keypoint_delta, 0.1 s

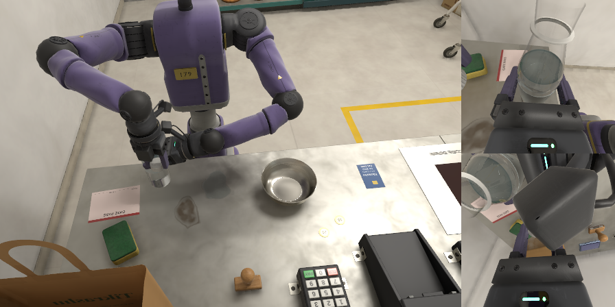R -207 589 476, 1 100 -1, 99 -1 -17, 32. L -250 649 549, -97 26 -1, -1 0 100, 60. Camera 766, -4 76 64, 100 5 0

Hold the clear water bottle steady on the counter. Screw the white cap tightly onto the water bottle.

R486471525507499487492500516 L500500500500500493500500507
